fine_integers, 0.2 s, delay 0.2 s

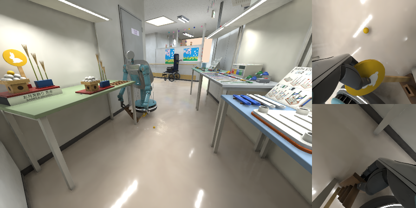R 407 -64 257, -26 75 -60, 15 -58 -80, 7, tips 14 34 124, 20 55 126, 4 56 125. L 274 298 220, -14 -80 -59, 54 -56 63, 3, tips 16 -36 124, 20 -55 127, 5 -54 125. Base. Camera 1408 1541 1036, -70 -62 -37, -66 75 -1
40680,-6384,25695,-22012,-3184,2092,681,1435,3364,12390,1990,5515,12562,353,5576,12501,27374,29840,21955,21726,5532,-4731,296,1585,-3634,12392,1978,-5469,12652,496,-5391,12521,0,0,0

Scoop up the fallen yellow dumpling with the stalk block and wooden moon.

40682,-6363,25749,-21963,-3168,2105,0,1974,6549,10895,1961,3489,11652,436,4657,12084,27379,29846,21974,21721,5528,-4728,0,1680,-6038,11391,1953,-3469,11719,501,-4574,12146,-3,0,0
